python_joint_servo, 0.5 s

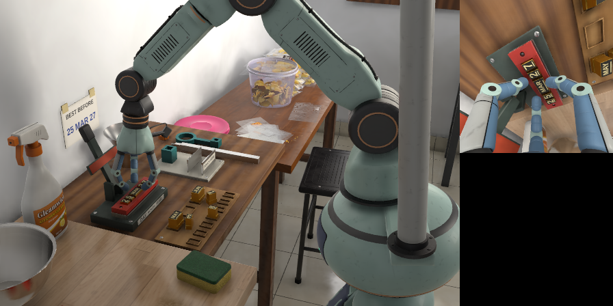R joints 2 32 97 8 40 -119, 526 2 72, 6 9 -99, -35 93 6, 34, tips 0 -24 147, 23 13 146, -21 13 146. Torso joints 285. Base. Camera 105 1131 764, 15 -88 -46, -99 -17 0
arm.servo_j([0.037, 0.564, 1.691, 0.144, 0.705, -2.075])
arm.gripper.move(0.034)
arm.move_thumb(0.000, -0.024, 0.147)
arm.move_index(0.023, 0.013, 0.146)
arm.move_middle(-0.021, 0.013, 0.146)
torso.move(0.285)
base.move(0.000, 0.000, 0.000)

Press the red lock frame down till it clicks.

arm.servo_j([-0.023, 0.610, 1.609, -0.008, 0.803, -1.855])
arm.gripper.move(0.035)
arm.move_thumb(0.000, -0.025, 0.146)
arm.move_index(0.022, 0.013, 0.146)
arm.move_middle(-0.022, 0.012, 0.147)
